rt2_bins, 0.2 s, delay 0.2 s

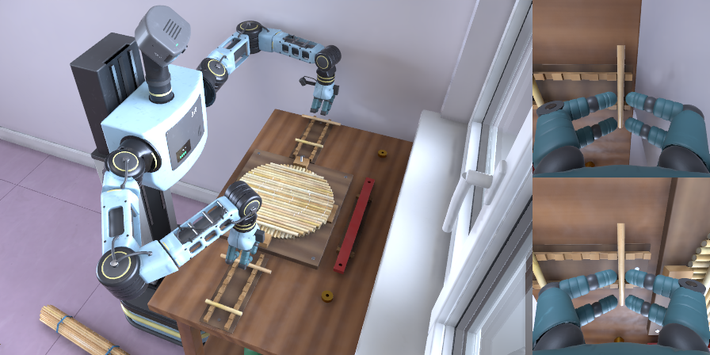R 391 -222 33, 0 0 -100, 0 100 0, 9, tips 19 -12 109, 19 12 109, -19 12 109, -19 -12 109. L 394 457 32, 0 0 -100, 0 100 0, 9, tips 19 13 109, 19 -13 109, -19 -12 109, -19 12 109. Base. Camera 711 -888 1048, -26 66 -70, 93 37 1

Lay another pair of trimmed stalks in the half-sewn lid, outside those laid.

0 128 128 114 128 128 128 235 128 128 128 128 128 128 128 128 128 128 128 128 127 128 114 128 128 128 235 128 128 128 128 128 128 128 128 128 128 128 128 128 128 128
